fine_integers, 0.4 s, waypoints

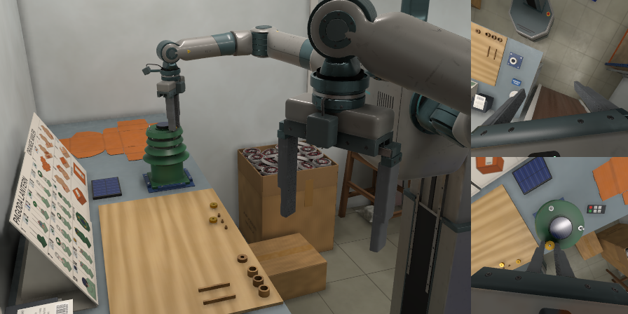R 533 -637 230, 0 0 -100, -56 -83 0, 24. L 478 477 438, 0 0 -100, -54 84 0, 128. Base. Camera 748 1001 770, -24 -90 -38, -96 27 -2
53260,-63673,22953,-30014,9168,81,2373,47787,47693,43806,-8916,30086,-28,12800,0,0,0

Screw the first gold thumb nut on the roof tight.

53678,-63431,22936,-22339,22140,60,39,47788,47672,43816,-8918,30091,-46,12800,2,3,4
